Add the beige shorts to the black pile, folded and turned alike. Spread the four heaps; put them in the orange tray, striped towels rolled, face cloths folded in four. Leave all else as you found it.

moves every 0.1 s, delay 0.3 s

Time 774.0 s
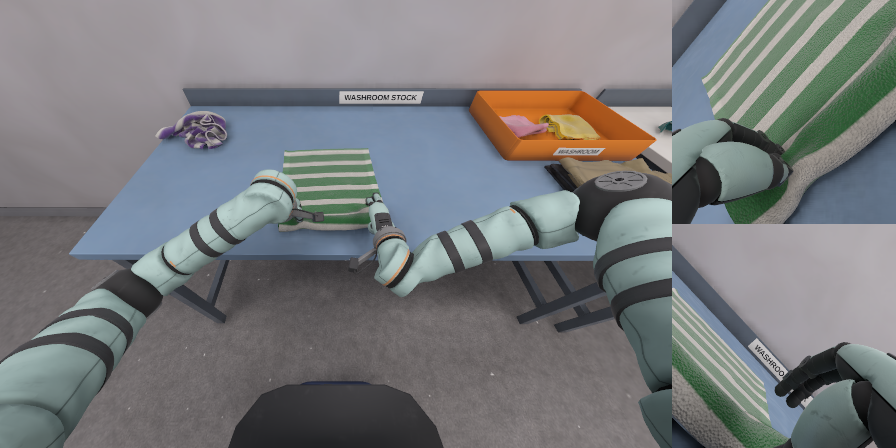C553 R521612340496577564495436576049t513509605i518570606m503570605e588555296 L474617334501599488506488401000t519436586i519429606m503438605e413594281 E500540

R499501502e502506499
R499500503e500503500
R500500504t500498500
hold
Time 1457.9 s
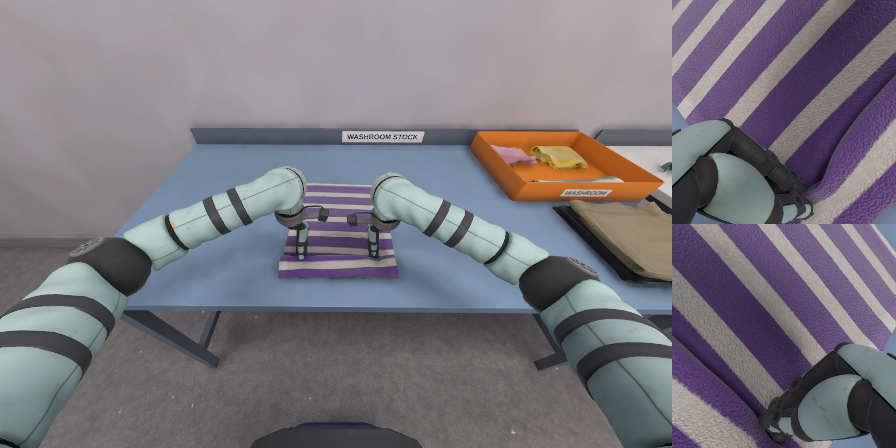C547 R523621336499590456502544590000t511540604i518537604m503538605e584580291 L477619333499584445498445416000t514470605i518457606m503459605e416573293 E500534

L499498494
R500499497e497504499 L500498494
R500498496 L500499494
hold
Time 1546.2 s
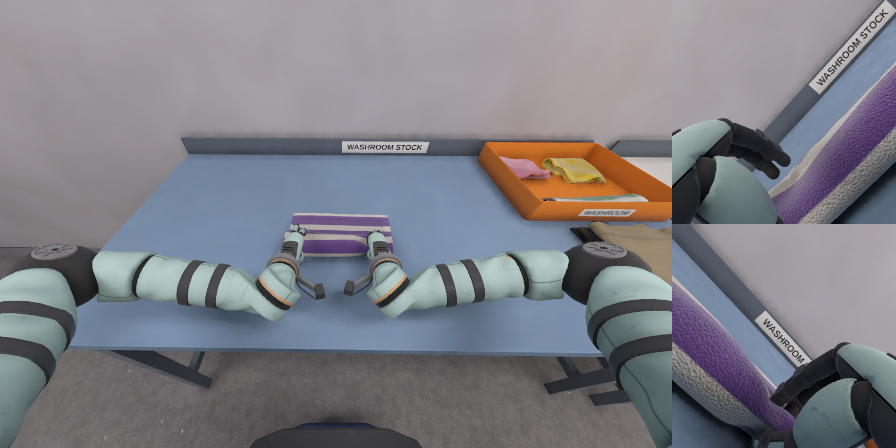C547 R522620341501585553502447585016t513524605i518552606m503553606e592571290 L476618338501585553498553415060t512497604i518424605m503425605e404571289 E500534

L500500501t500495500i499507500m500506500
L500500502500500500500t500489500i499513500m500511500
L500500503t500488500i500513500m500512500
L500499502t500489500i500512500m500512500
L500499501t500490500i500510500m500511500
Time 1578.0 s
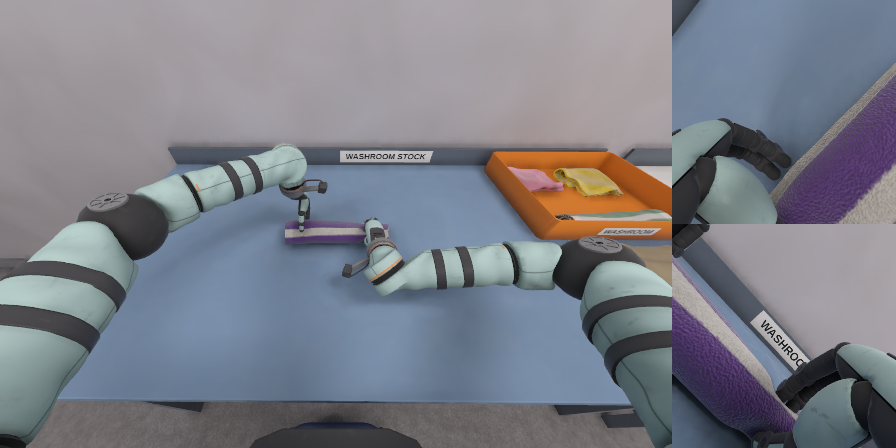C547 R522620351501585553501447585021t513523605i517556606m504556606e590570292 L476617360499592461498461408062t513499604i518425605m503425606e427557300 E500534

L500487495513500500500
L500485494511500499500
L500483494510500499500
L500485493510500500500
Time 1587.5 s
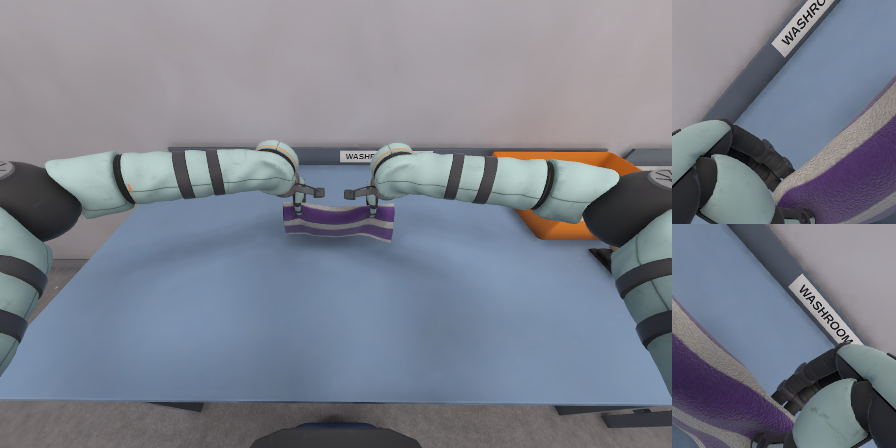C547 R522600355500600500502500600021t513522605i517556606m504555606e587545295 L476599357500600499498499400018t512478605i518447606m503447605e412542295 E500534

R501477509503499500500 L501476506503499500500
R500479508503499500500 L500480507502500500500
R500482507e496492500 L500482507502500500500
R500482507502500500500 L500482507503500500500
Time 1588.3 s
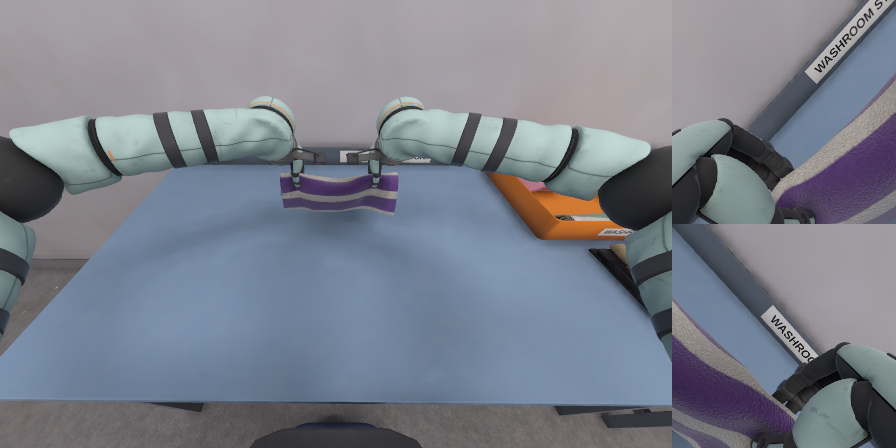C547 R522581364500600508499492600021t513522605i517556606m504555606e585538295 L476581364500600508500508400018t512477605i518447606m503447605e414534294 E500534

hold
R500498498
hold
hold
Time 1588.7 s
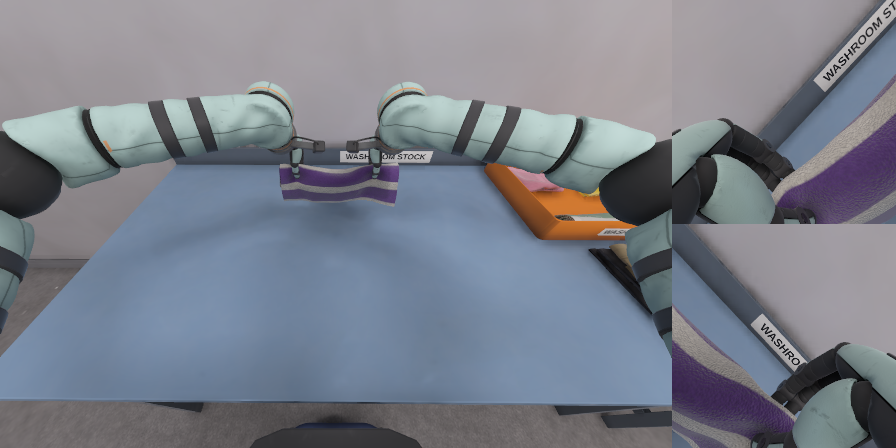C547 R522577366500599510500490599021t513522605i517556606m504555606e584536295 L476577366500599510500510401018t512477605i518447606m503447605e415533294 E500534

B500499500
B500496500
B500490500
B500484500
B500478500
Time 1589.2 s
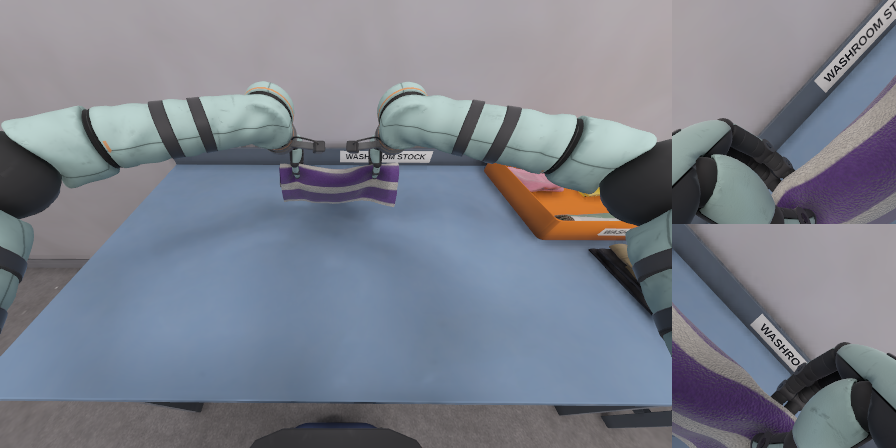C547 R522577366500599510500490599021t513522605i517556606m504555606e584536295 L476577366500599510500510401018t512477605i518447606m503447605e415533294 E500534

L503498499 B500473500
B500468500
B500462500
B500457500
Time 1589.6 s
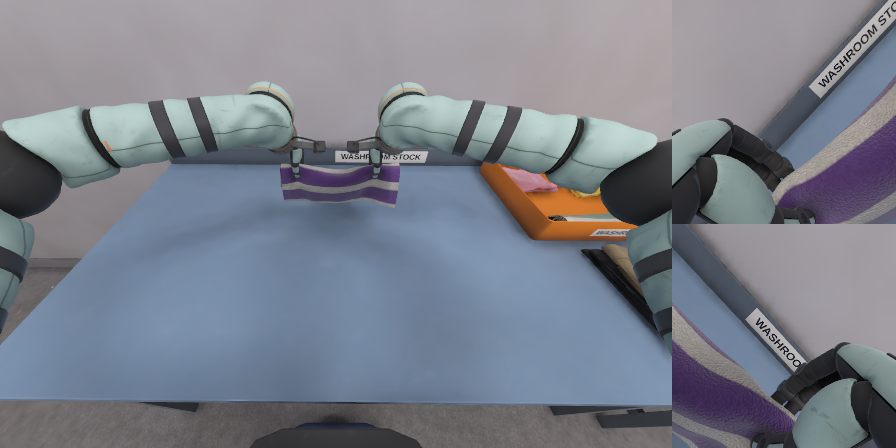C547 R522577366500599510500490599021t513522605i517556606m504555606e585536295 L476577366500599510500510401018t512477605i518447606m503447605e416533294 E500534

B500453499
B500449499
B500444500
B500441500
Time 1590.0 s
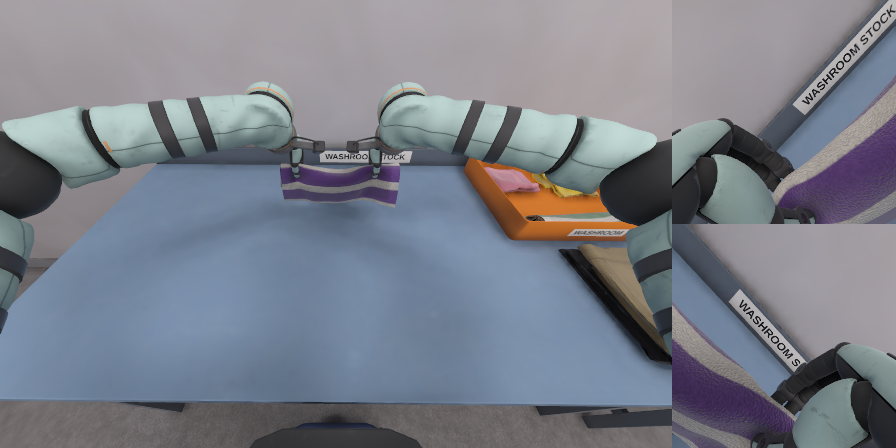C547 R522577366500599510500490599021t513522605i517556606m504555606e585536295 L476577366500599510500510401018t512477605i518447606m503447605e415533294 E500534

B500438500
B500435500
B500433500
B500431499
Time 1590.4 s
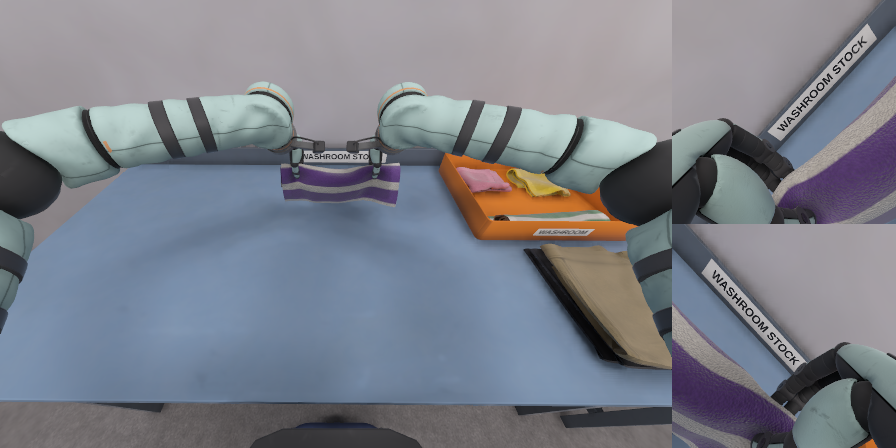C547 R522577366500599510500490599021t513522605i517556606m504555606e584536295 L476577366500599510500510401018t512477605i518447606m503447605e415533294 E500534

B499429499
B499428500
B500428500
B500428499
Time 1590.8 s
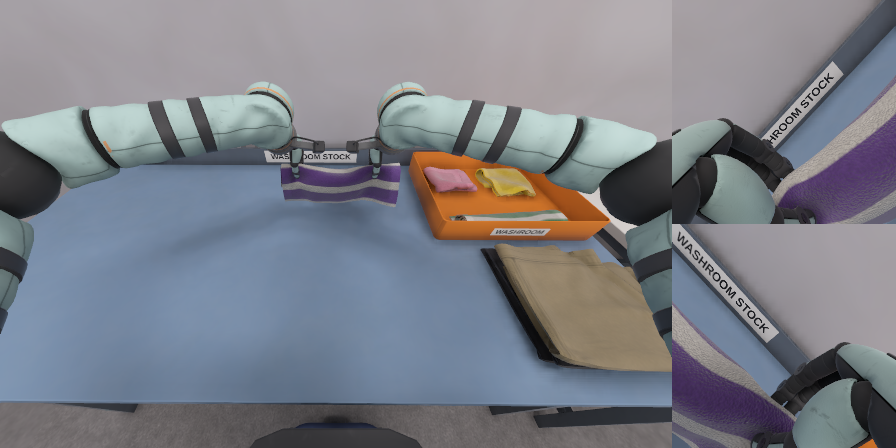C547 R522577366500599510500490599021t513522605i517556606m504555606e584536295 L476577366500599510500510401018t512477605i518447606m503447605e415533294 E500534

B500429499
B500430500
B500431500
B500433500
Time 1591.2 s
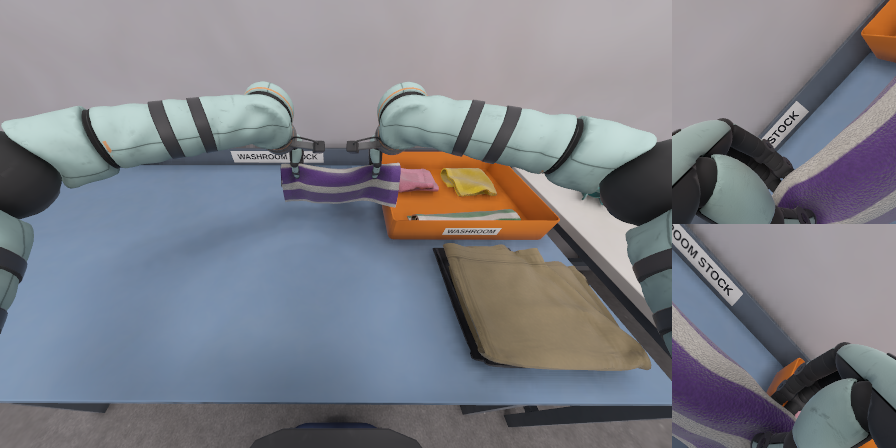C547 R522577366500599510500490599021t513522605i517556606m504555606e584536295 L476577366500599510500510401018t512477605i518447606m503447605e414533294 E500534

B500435500
B500438500
B500442499
B500445499
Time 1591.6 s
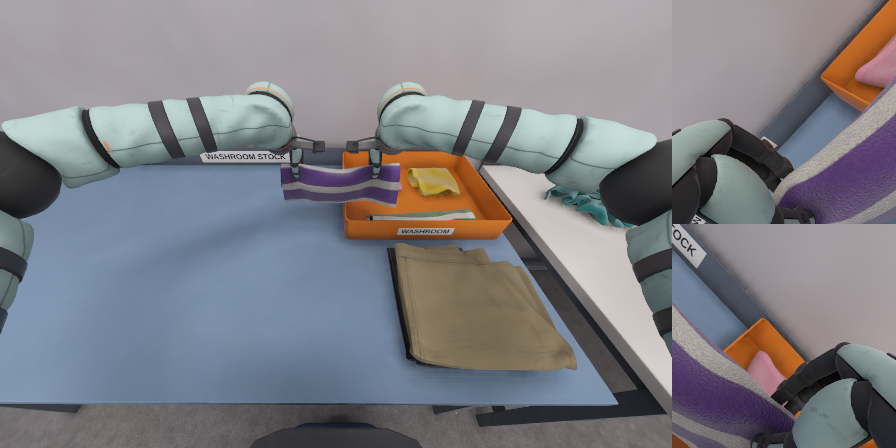C547 R522577366500599510500490599021t513522605i517556606m504555606e584536295 L476577366500599510500510401018t512477605i518447606m503447605e414533294 E500534

B500449500
B500453500
B500458500
B500463500
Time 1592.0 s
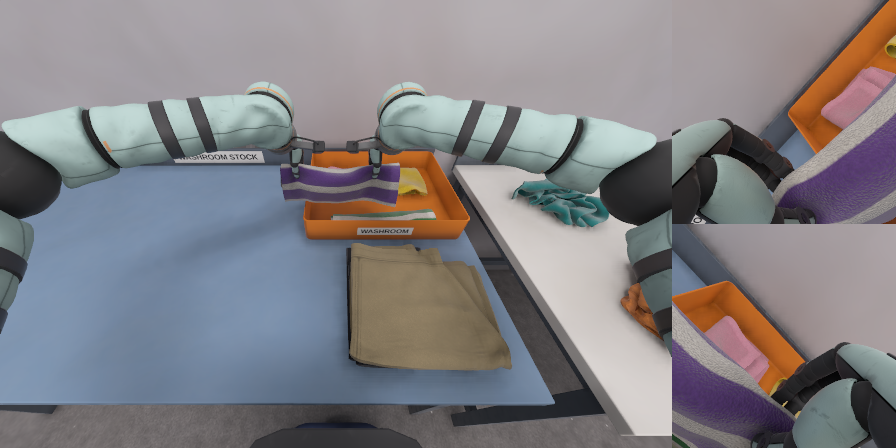C547 R522577366500599510500490599021t513522605i517556606m504555606e584536295 L476577366500599510500510401018t512477605i518447606m503447605e414533294 E500534

B500469500
B500474500
B500479500
B500485500
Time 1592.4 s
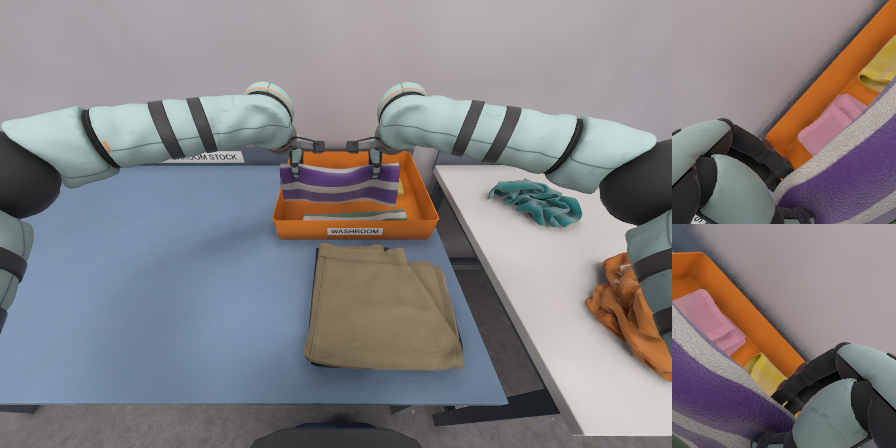C547 R522577366500599510500490599021t513522605i517556606m504555606e583536295 L476577366500599510500510401018t512477605i518447606m503447605e414533294 E500534

B500491500
hold
hold
hold
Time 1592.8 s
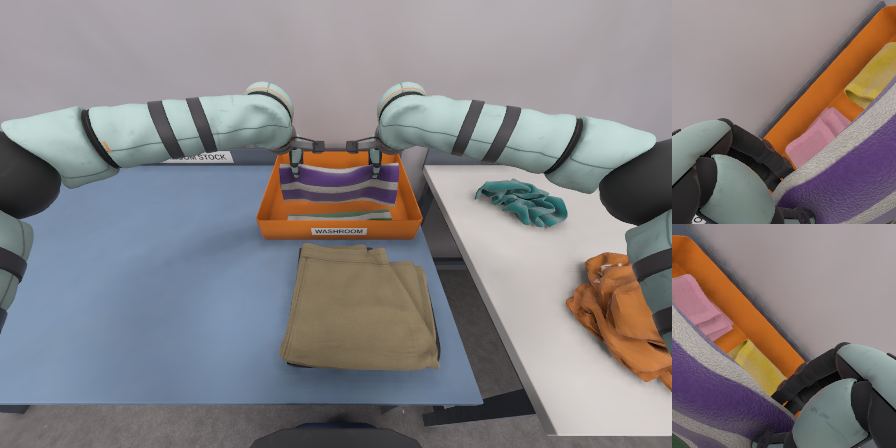C547 R522577366500599510500490599021t513522605i517556606m504555606e583536295 L476577366500599510500510401018t512477605i518447606m503447605e414533294 E500534

hold
hold
hold
R501500507501500500500 L501500507501500500500
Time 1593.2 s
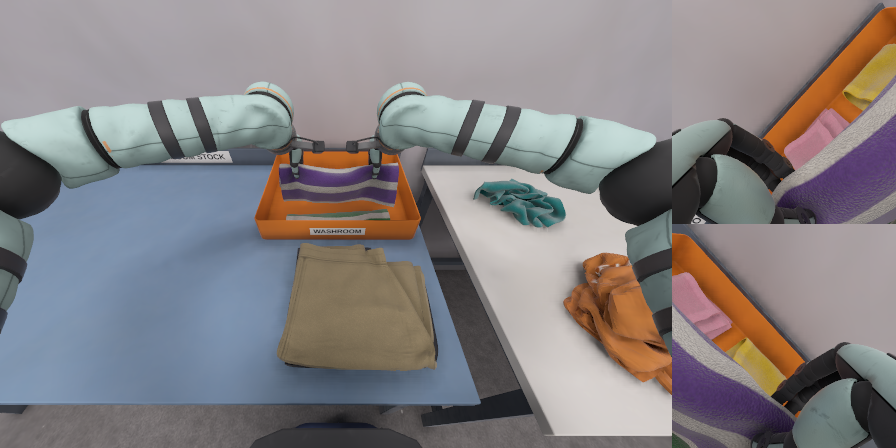C547 R522577366500599510500490599021t513522605i517556606m504555606e584536295 L476577366500599510500510401018t512477605i518447606m503447605e415533294 E500534

R500502515 L500502515
R500504518502499500500 L500504518502500500500
R501503519 L500504518
R501502518502500500500 L501503517502499500500
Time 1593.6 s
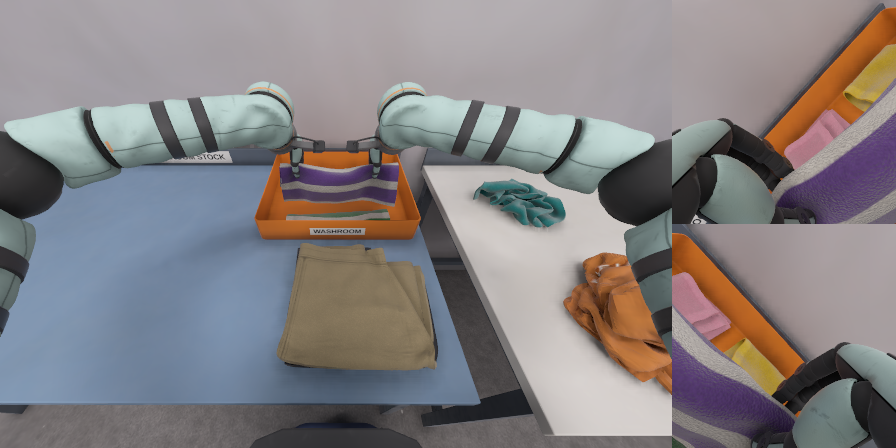C547 R522577368500599511500489599021t513522605i517556606m504555606e583537296 L476577368500599511500511401018t512477605i518447606m503447605e415533295 E500534

R501503517502500500500 L501502516
R501507515503500500500 L501506514502500500500
R500510513 L500511514503500500500
R500512513502500500500 L499512514503500500500
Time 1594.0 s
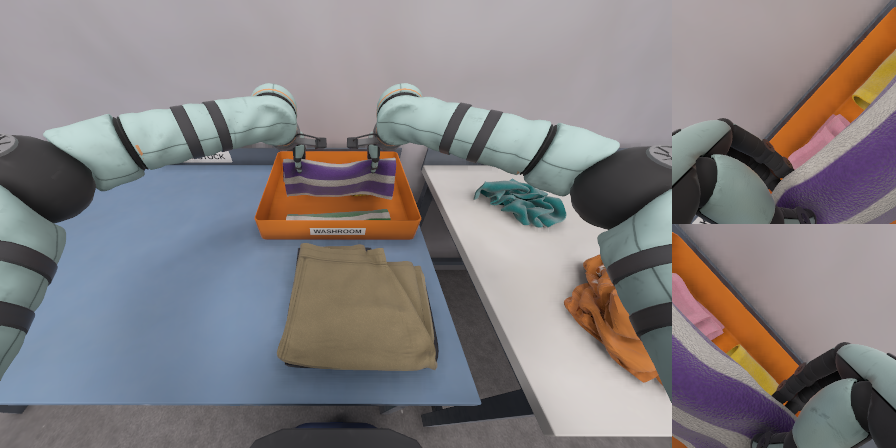C547 R522579376500599512499488599021t513522605i517556606m504555606e579540297 L476580376500599513501513401018t512477605i518447606m503447605e420537297 E500534

R500513513502500500500 L500512513
R500512513502500500500 L500512512502500500500
R500511512503500500500 L500512512
R500513508 L500513509502500500500
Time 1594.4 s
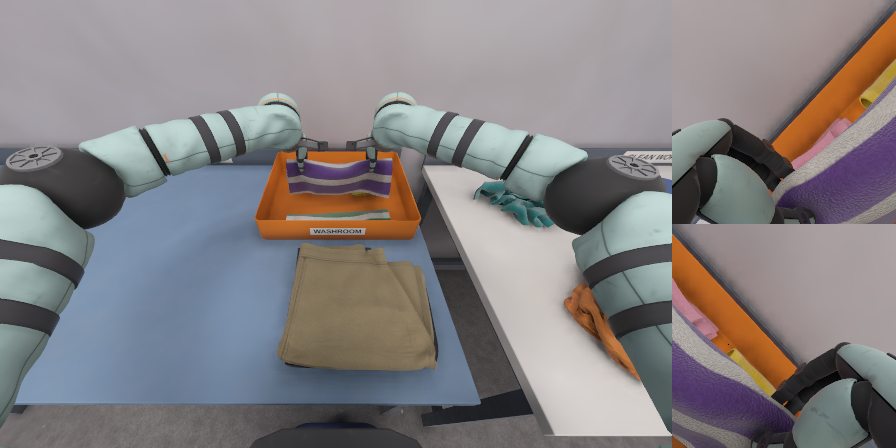C547 R522583383500599515499485599021t513522605i517556606m504555606e574544299 L476584383500599515501515401018t512477605i518447606m503447605e425541299 E500534

R500514505 L500514505
R500514504 L500514504
R500515504 L500514504
R500515503 L500515503
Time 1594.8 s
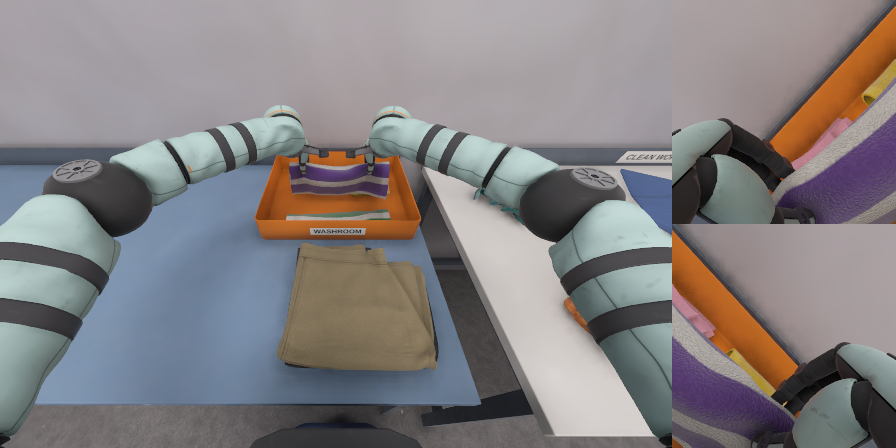C547 R522591389500598517499483598021t513522605i517556606m504555606e570549300 L476591389500599517501517401018t512477605i518447606m503447605e429546300 E500534

R500513503 L500514503
R500507501 L499507501
R500501499500500500500
L500498497
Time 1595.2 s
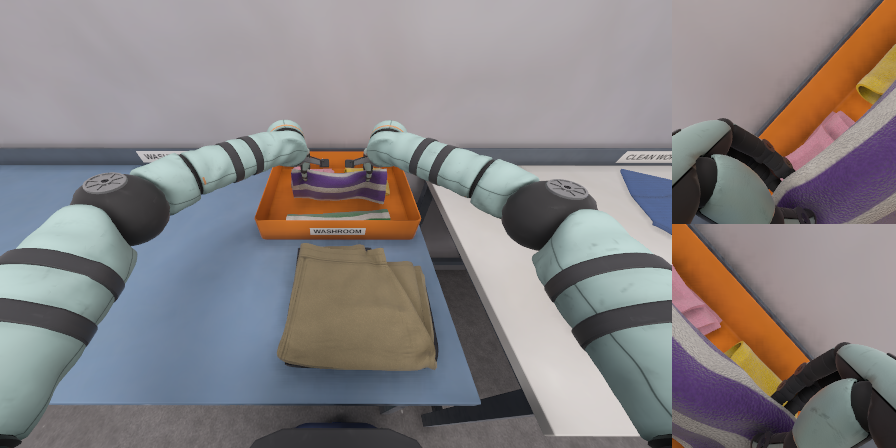C547 R522598392500598517499483598021t513522605i517556606m504555606e567553300 L476598392500598517501517402018t512477605i518447606m503447605e433551300 E500534

hold
hold
hold
R500498497
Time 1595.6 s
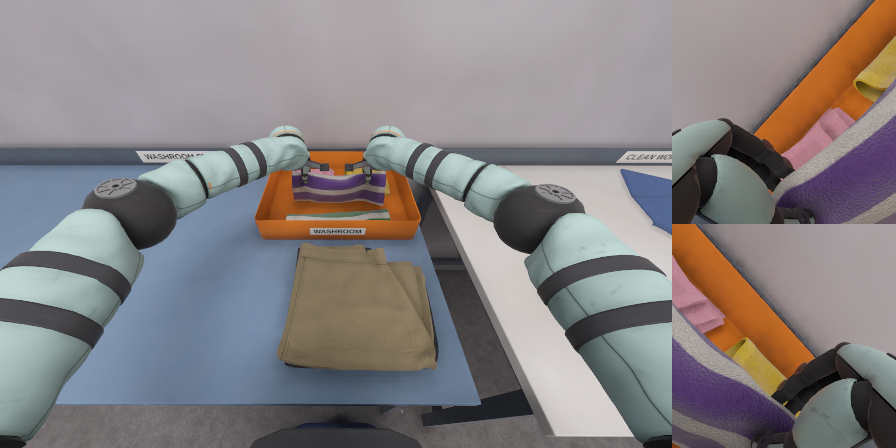C547 R522601393500598517499483598021t513522605i517556606m504555606e565554300 L476600393500598518501518402018t512477605i518447606m503447605e433552300 E500534

L500498497
R501498497
hold
hold
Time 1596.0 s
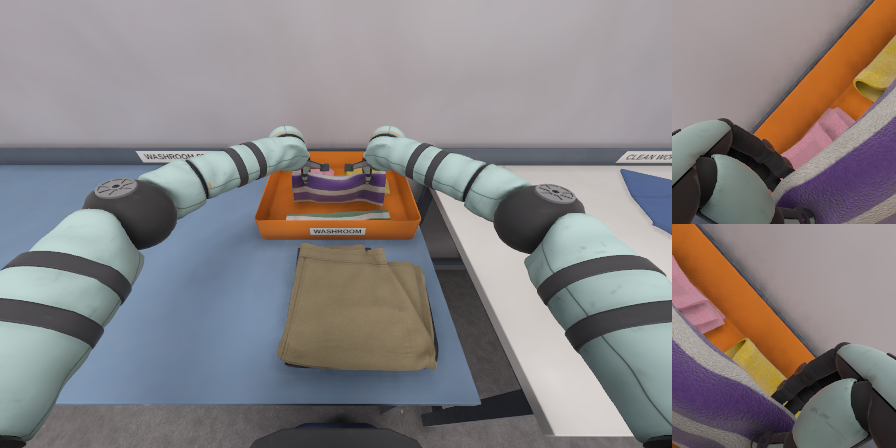C547 R522601393500598517499483598021t513522605i517556606m504555606e565554300 L476601393500598518501518402018t512477605i518447606m503447605e434552300 E500534

hold
hold
R500500495 L500500495499500500500
R500502493499500500500 L500502493
R500502493 L500502492
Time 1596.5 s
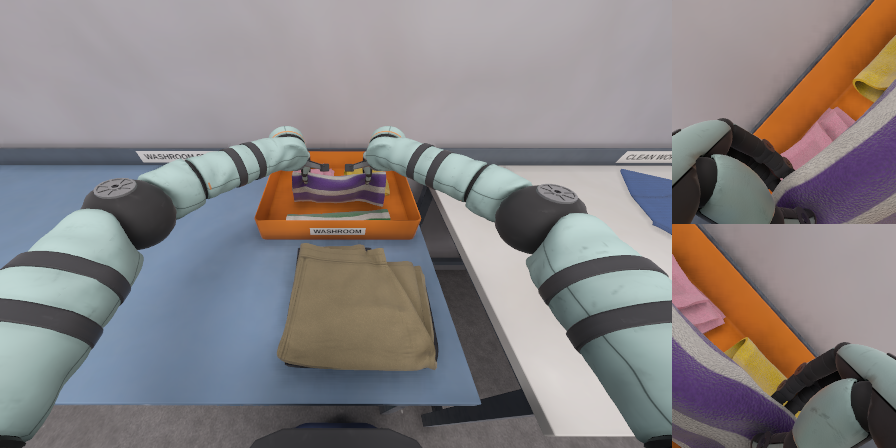C547 R522601393500598517499483598021t513522605i517556606m504555606e566554300 L476601392500598518501518402018t512477605i518447606m503447605e433552300 E500534

R500502493499500500500 L500502492499500500500
R500503492499500500500 L499503493
R500504492499500500500 L500504493499500500500e500500499
R501504492499500500500e500500500 L500504492498500500500
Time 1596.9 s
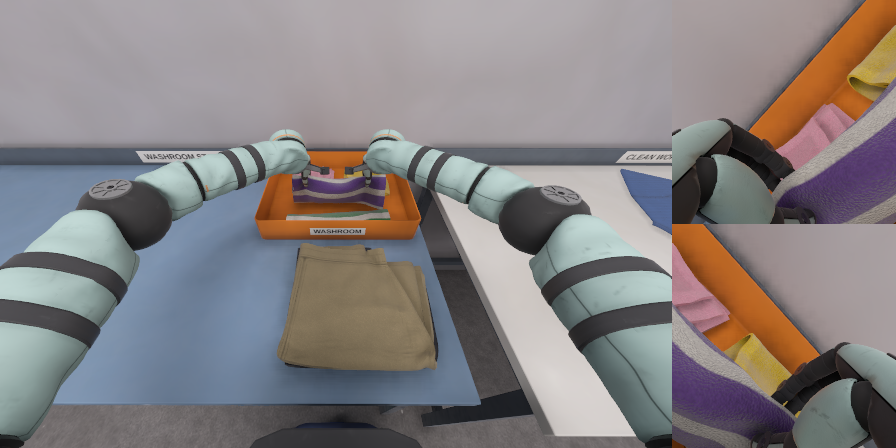C547 R522602391500599516499484599021t513522605i517556606m504555606e567555300 L476602390500599516501517401018t512477605i518447606m503447605e432552300 E500534

R501504492498500500500 L500504492
R500504493 L500504493
R499505494499500500500 L500504494499500500500
R500504495499500500500 L499504495498500500500
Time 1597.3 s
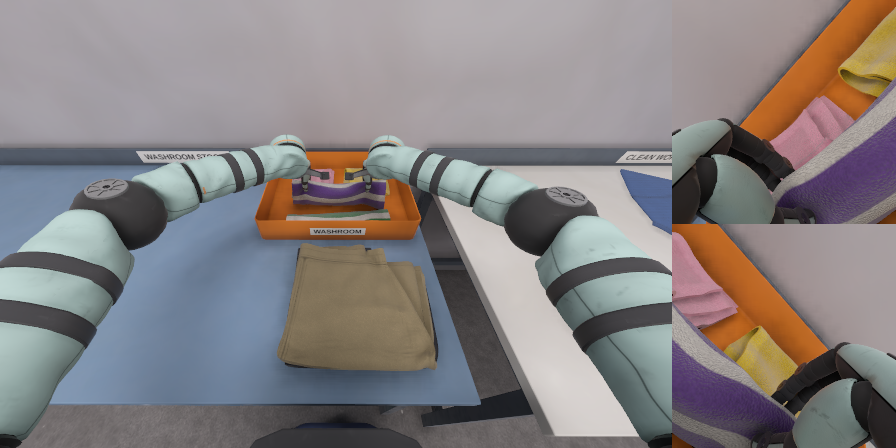C547 R522605388500599515499485599021t513522605i517556606m504555606e569555300 L476605388500599514501514401018t512477605i518447606m503447605e430552300 E500534

R501504495499500500500 L499504495
R501504495499500500500 L500504495499500500500
R500504496499500500500 L500504496
R499503496499500500500i500499499 L500504496499500500500
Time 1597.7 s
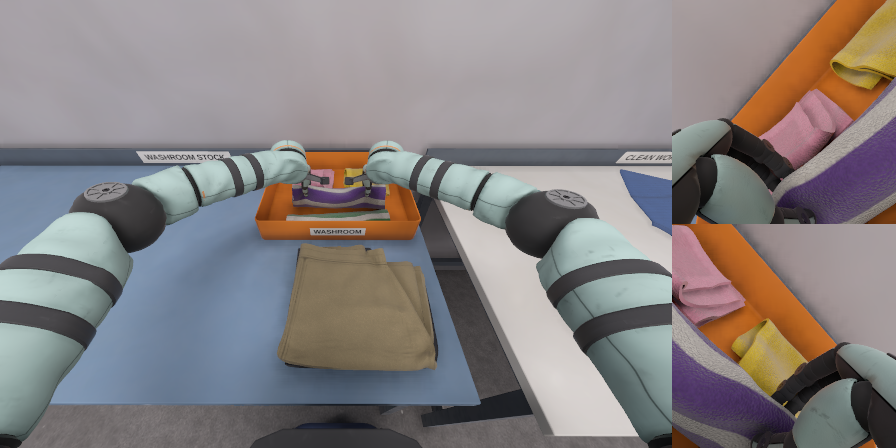C547 R522608386500599513499487599021t513522605i517556606m504555606e570556300 L476608386500599512501512401018t512477605i518447606m503447605e429553300 E500534

R499503497499500500500 L500503497
L500501498
R501499498 L500499498
hold
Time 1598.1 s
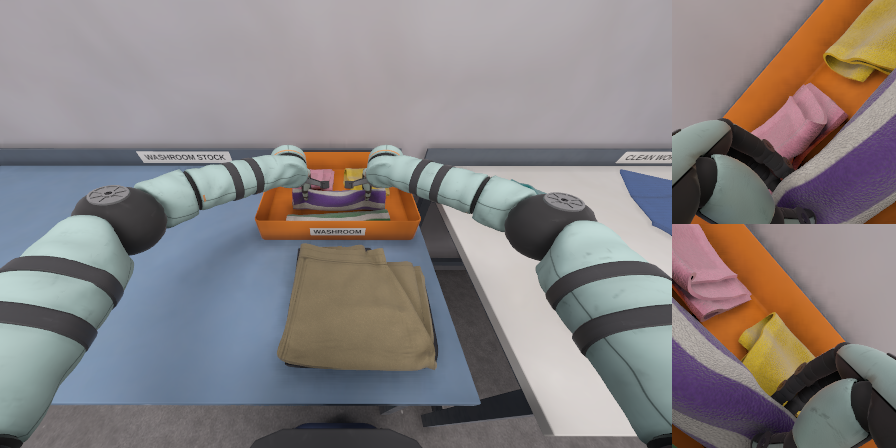C547 R522610385500599511499489599021t513522605i517555605m504555606e570557300 L476610385500599511501511401018t512477605i518447606m503447605e429554300 E500534

hold
R500500498499500500500 L500500498499500500500
R500502498 L500502498
R500502498499500500500 L500502498499500500500
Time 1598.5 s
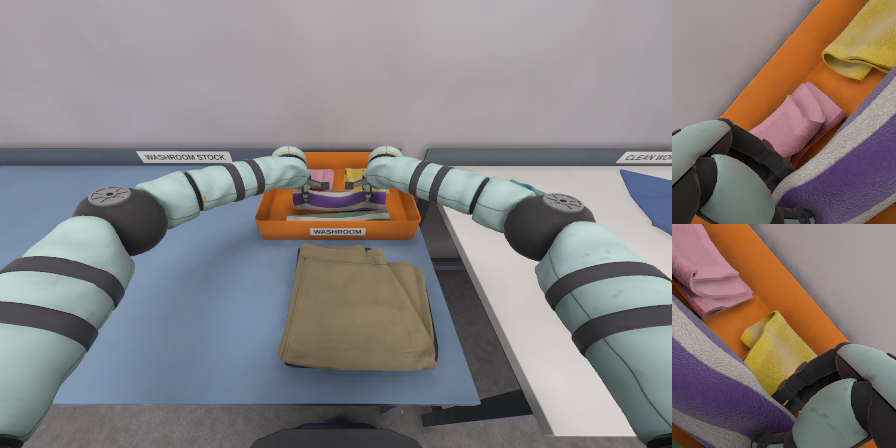C547 R522611385500599511499489599021t513522605i517555605m504555606e570557300 L476611385500599511501511401018t512477605i518447606m503447605e429555300 E500534

R500502498499500500500 L500502498499500500500
R500503497499500500500 L500503497498500500500
R500503497498500500500 L500503497498500500500
R500501498
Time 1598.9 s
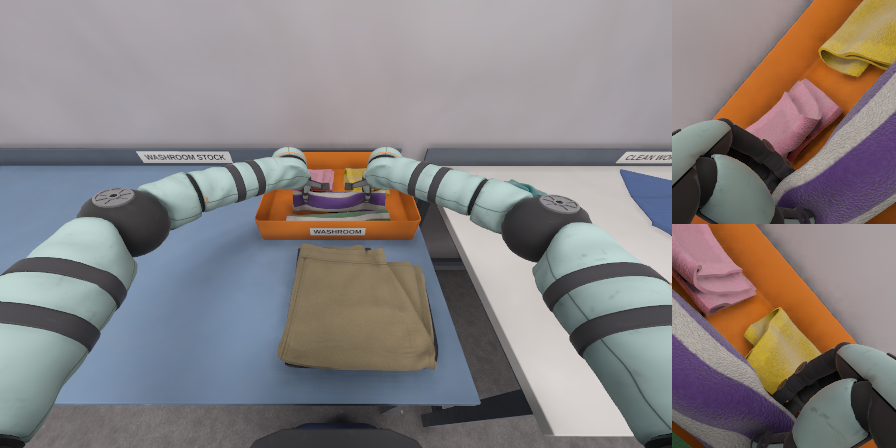C547 R522612385500600509499491600021t513522605i517555605m504555606e570558300 L476612385500600509501509400018t512477605i518447606m503447605e430555300 E500534

hold
hold
L500499498
Rt500498500i500504501m500504500 Lt500502500i500496500m500496500
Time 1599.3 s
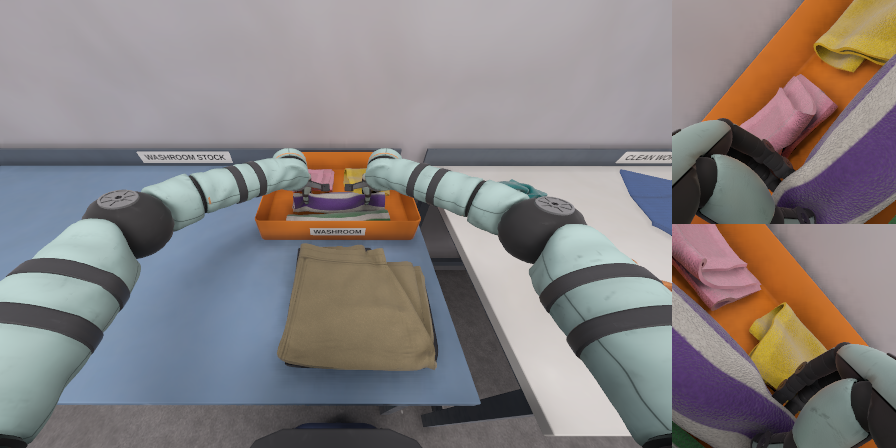C547 R522614385500600507499493600021t513522605i517555605m504555606e569559300 L476614384500600507501507400018t512477605i518447606m503447605e431556300 E500534

Rt500490500i500512501m500512500 Lt500511500i500487500m500487500
Rt500485500i500517501m500517500 Lt500516500i500482500m500483500
Rt500486500i500515500 Lt501516500i500484500m500484500
Ri500508499 Lt501511499
Lt501505500
Lt500501500
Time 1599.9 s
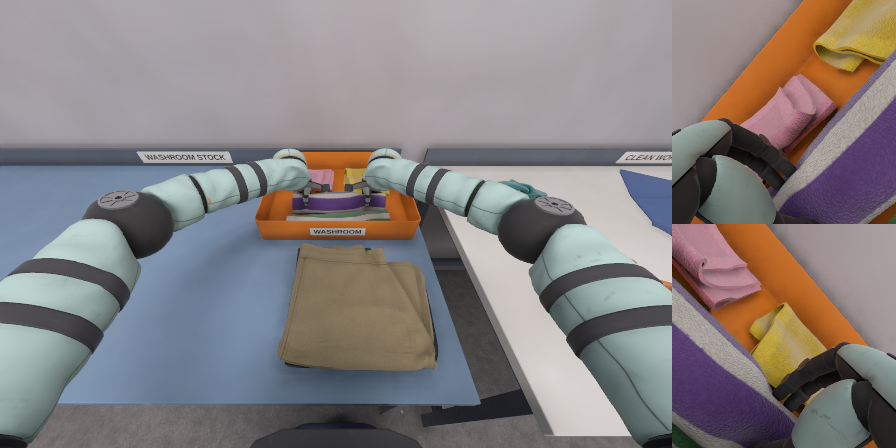C547 R522614385500600507499493600043t513512605i517568606m503568606e569559300 L477614384500600507501507400042t512488605i518433606m503434606e431556300 E500534

hold
R500497498 L499497498
Lt500497500i500501500m500501500
R500497498 L500497498t500492500i500504500m500503500
R500496498 L500496498t500487499i500508499m500505499
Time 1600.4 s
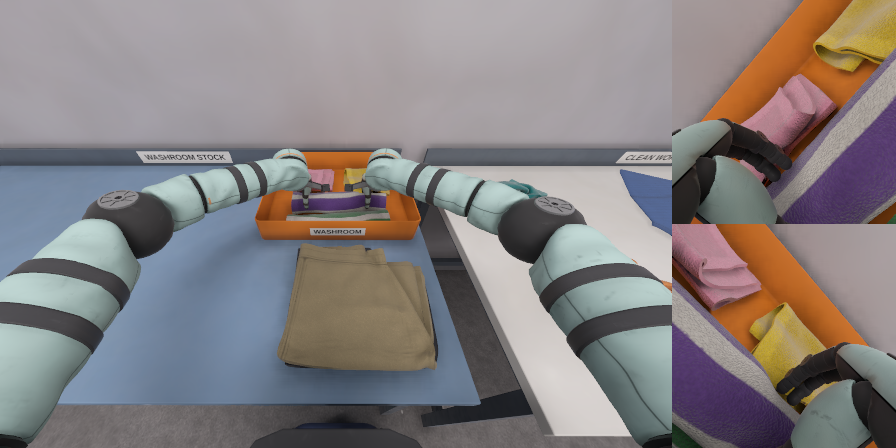C547 R522614385500600507499493600055t513506605i517573605m503573606e569559300 L477614384500600507501507400055t513495605i518427606m503427605e431556300 E500534

R500495498 L500495499m500505499
R500495498 L500495499i500506500m500506500
R500494499 L500494498i500504500m500506500
R500493499 L500493498t500499500
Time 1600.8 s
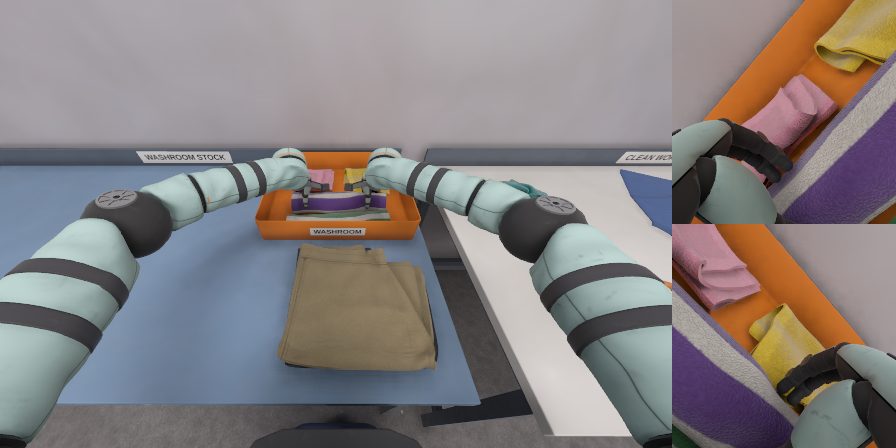C547 R522613385500600507499493600055t513505605i517573605m503573606e569559300 L476613384500600507501507400046t513489605i518431606m503430605e430556300 E500534

R500491498 L500491498i500502500m500504500
R501488498 L500488498t500505500i500497500m500498500
R501485497 L500484498t500511500i500491500m500491500
R500481497 L500481497t500512500i500490500m500489500
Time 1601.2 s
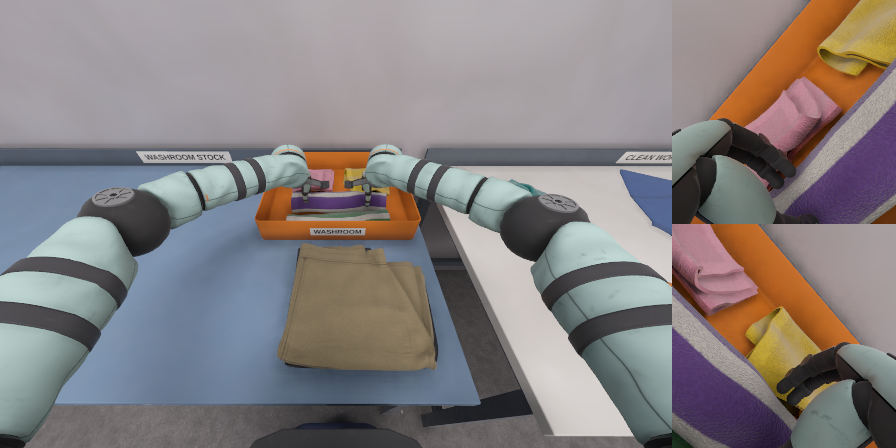C547 R522611385500600507499493600055t513505605i517573605m503573606e569558300 L476611384500600507501507400033t513482604i518437605m503436605e430555300 E500534

R500476496 L500477495m500492500
R500473494 L500473494
R500470492 L499470492
R500471491e504484500 L500471491e496484499
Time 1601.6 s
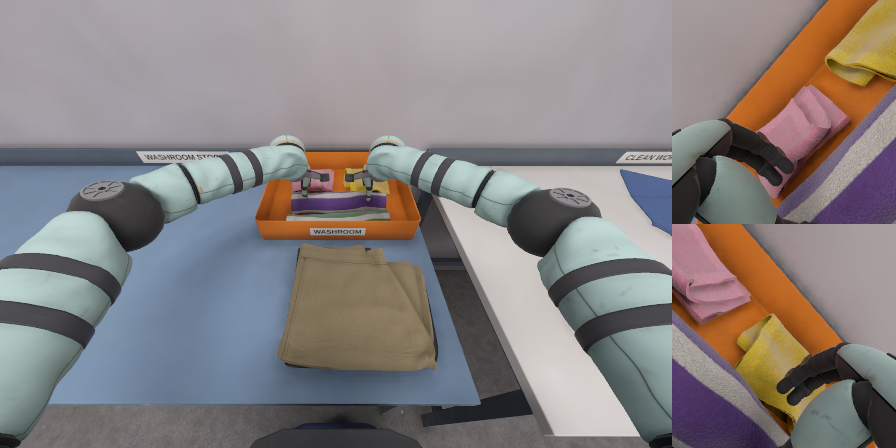C547 R522607384500600507499493600055t513505605i517573605m503573606e570555300 L476606384500600507501507400043t513488604i518432605m503433605e429552300 E500534

R500481494 L500481494
hold
hold
hold
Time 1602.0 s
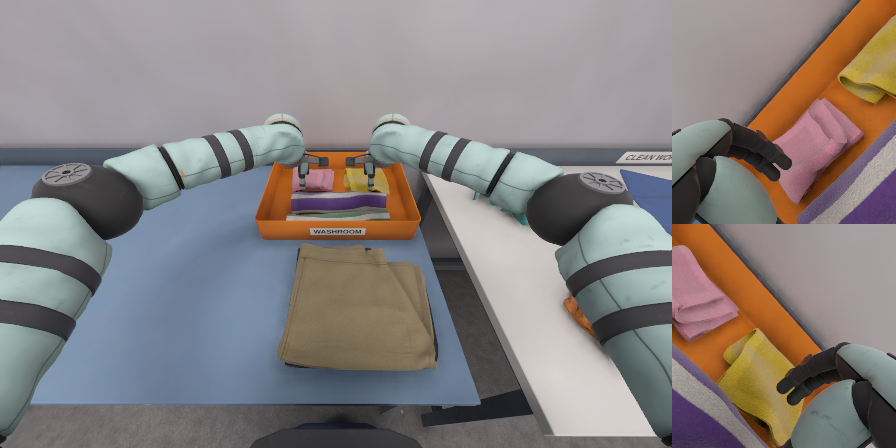C547 R522593382500600507499493600055t513505605i517573605m503573606e574548299 L476593381500600508501508400054t513494604i518427605m503427605e426545299 E500534

R499496498500494498500 L497494490501500500500
R498494497500488496500 L493490482502500500500
R497493496500486496500 L492489479502500500500
R498494496500486495500 L492490479502500500500
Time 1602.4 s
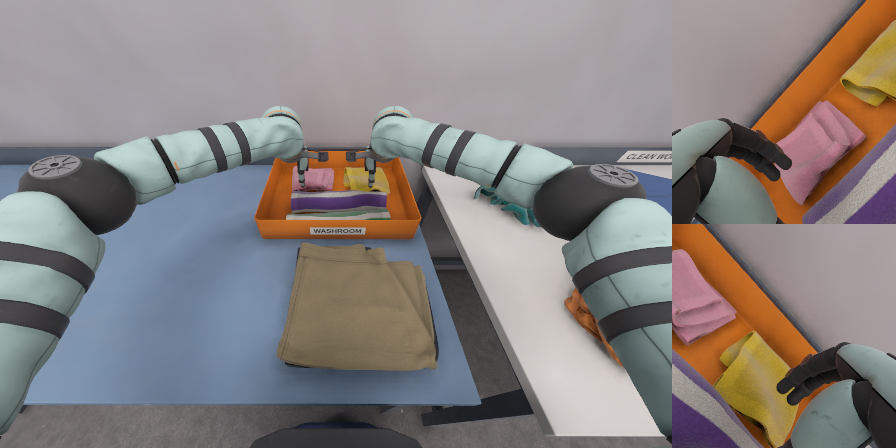C547 R522592381500600507499493600055t513505605i517573605m503573606e574546299 L476592381500600507501507400054t513494604i518427605m503427605e426544299 E500534

R498495497500486495500 L492490480502500500500
R497495498500486496500 L492490481
R497495497500487496500 L492490481501500500500
R497494496500487495500 L492490479502500500500
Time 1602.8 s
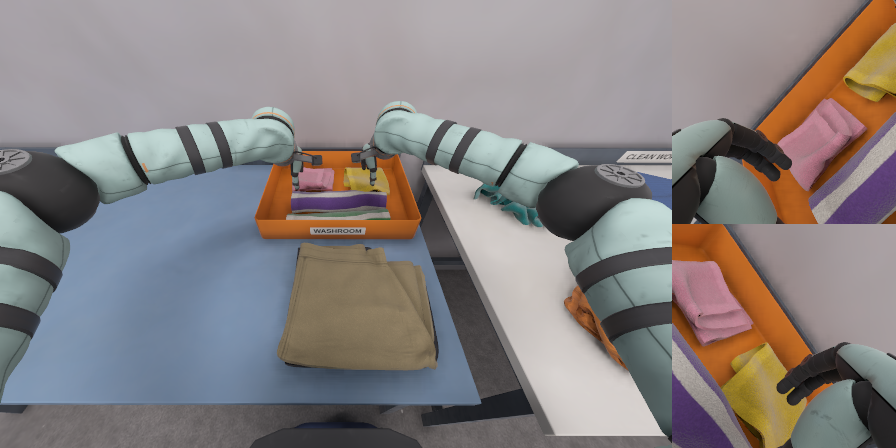C547 R522590381505600507479494598055t513505605i517573605m504573606e575546299 L473588373500599511501511401054t513494604i518427605m503427605e416540296 E500534

R497495496501487496500 L489491475502502500500
R497497497502488497500 L486492471502503500500
R497499497502489497500 L485493468502504500500
R497499497502489497500 L485492468502504500500e475492481
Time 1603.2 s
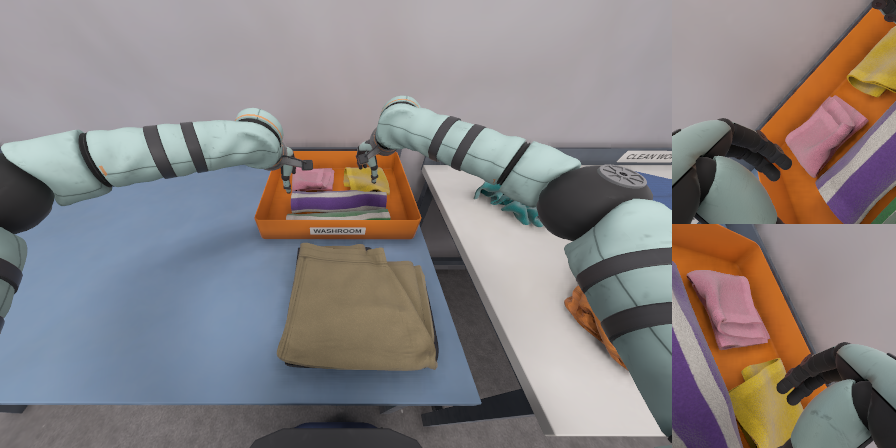C547 R520588380511599509459496591055t513505605i517573605m504573606e575546299 L470584365500599514501514401054t513494604i518427605m503427605e408537292 E500534

R498499497502489496500 L485492469502504500500
R498499497502489496500 L486492468502504500500
R497499497502489497500 L486493468502504500500
R497498498502489497500 L485493469501503500500
